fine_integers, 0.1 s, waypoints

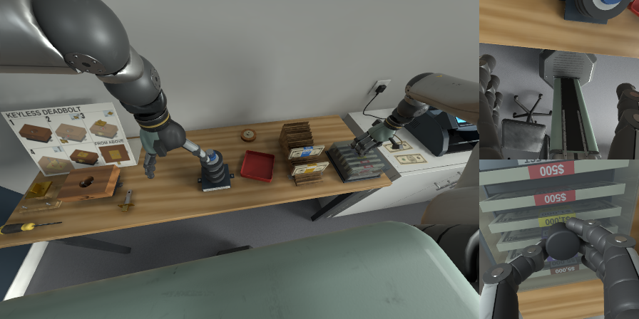R 475 -656 104, -1 12 -99, 5 99 12, 18, tips 0 -15 145, 23 17 149, 0 20 149, -23 33 147. L 395 109 313, 0 0 -100, 0 -100 0, 126, tips 0 76 145, 23 -74 147, 0 -74 147, -23 -74 147. Base. Camera 122 -11 679, 57 -10 -82, -18 -98 0
47513,-65578,10367,-796,-31241,-1886,1766,0,-1548,14459,2303,1664,14926,0,1988,14870,-2303,3302,14663,39456,10907,31267,31413,12,-11,12610,0,7574,14486,2303,-7408,14653,0,-7408,14653,-2303,-7409,14653,0,0,0

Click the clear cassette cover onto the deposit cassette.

47535,-65590,10526,-734,-31181,-2017,303,0,-1055,14347,2303,1349,14845,0,1669,14778,-2303,3253,14681,39595,10772,31271,31425,11,-20,12610,0,7576,14485,2303,-7409,14653,0,-7409,14653,-2303,-7409,14653,-20,6,2
